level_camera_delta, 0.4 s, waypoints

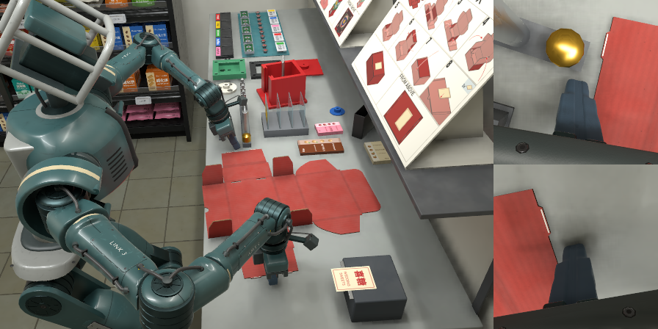R 29 877 669, 0 100 0, 15 0 -99, 0. L -67 874 1200, 35 94 7, 16 1 -99, 0. Base. Camera 889, -2 62 78, 100 4 0

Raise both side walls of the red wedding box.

R500501507500500500500 L498500494499500502501 B500500500
